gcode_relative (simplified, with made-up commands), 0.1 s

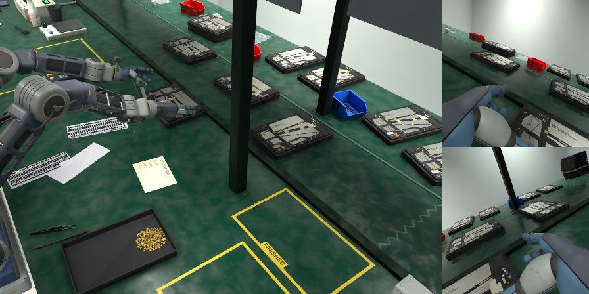R 931 113 88, 65 64 -41, 67 -74 -10, 81, tips 13 -3 104, 21 111 92, 3 117 96, -10 84 102. L 938 351 83, 63 -64 -44, -68 -73 9, 81, tips 12 4 105, 21 -111 91, 4 -118 95, -10 -83 102. Camera 390 -988 849, 44 65 -62, 83 -56 0

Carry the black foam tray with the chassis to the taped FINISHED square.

T1 G91 G1 X1.2 Y2.2 Z-6.0 A0.2 B0.0 C0.4 S80.6
T2 G91 G1 X0.4 Y0.5 Z-5.2
